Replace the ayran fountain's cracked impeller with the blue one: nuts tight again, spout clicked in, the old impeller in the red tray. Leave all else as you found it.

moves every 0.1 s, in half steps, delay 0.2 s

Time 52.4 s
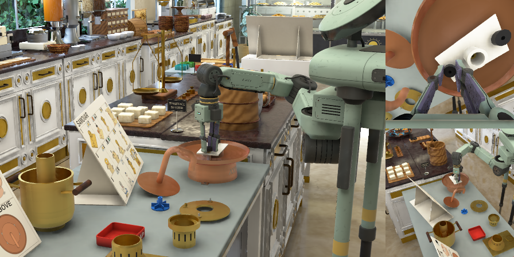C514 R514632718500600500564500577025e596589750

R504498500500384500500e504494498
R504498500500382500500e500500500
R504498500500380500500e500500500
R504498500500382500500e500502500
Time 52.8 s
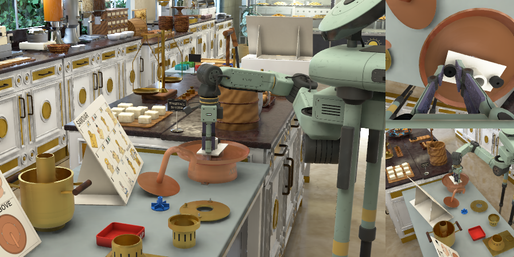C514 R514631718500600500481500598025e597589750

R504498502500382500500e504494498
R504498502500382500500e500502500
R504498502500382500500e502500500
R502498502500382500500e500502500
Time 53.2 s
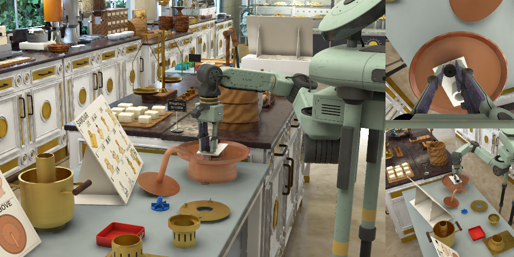C514 R514631718500600499411500546025e597589750

R502498502500382500500e504496500
R502500502500384500500e504496500
R502500502500382500500e504498500
R500500502500384500500e504502502
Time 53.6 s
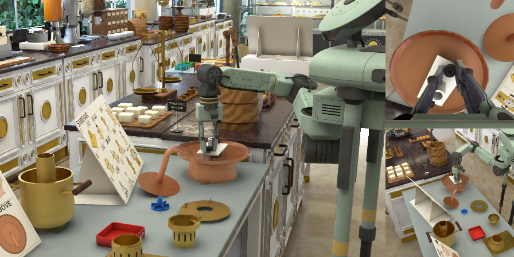C514 R514631718500600500409500459025e597589750

R500500502500384502500e502500500
R500500502500402502500
R500500502500424500510
R500500502500458500500
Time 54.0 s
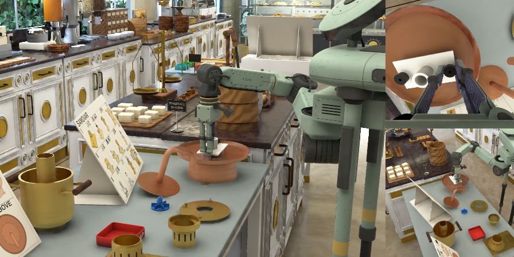C514 R514631718500600500469500405025e596590750

R500498502500484502500
hold
R500500498500500500500
hold
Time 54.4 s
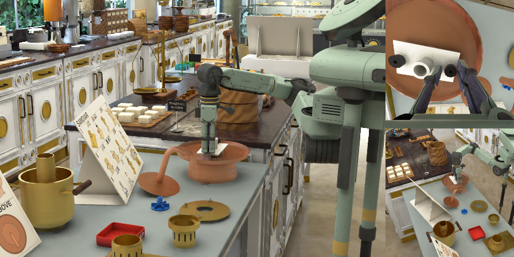C514 R514631718500600500489500401035e596592751

hold
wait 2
R500500500500550500500
R500500500500600500500
R500500500500616500500e519450484
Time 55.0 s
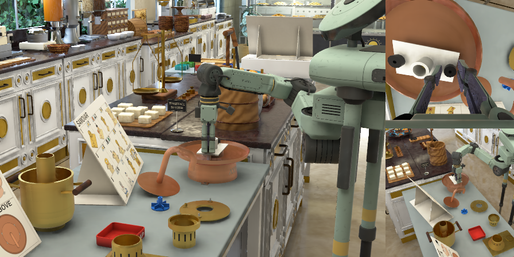C514 R514631718500600500484500401035e596591751

R502500500500618500500
R502500500500618500500e513464487
R500500500500618500500e507482493
R500500500500616500500e502498500
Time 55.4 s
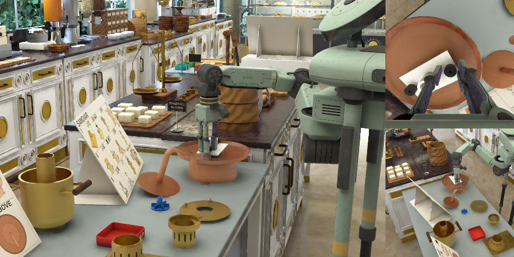C514 R515631718500600500408500460035e599581747

R500500500500616502500e504498500
R500500498500616502500e502502502
R500500498500616500500e500500500
R498500500498616500500e500498498
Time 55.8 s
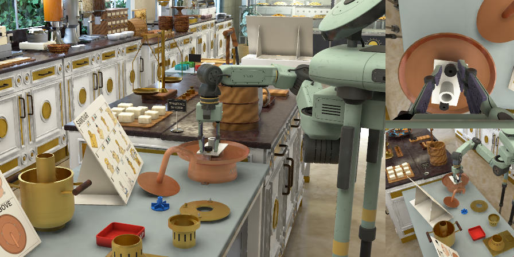C514 R515631718500600500407500537035e599580747

R498498500500616500500e496506502
R500500500500618500500e498502500
R500500500500618500500e500500500
R500500500500618500500e502502502
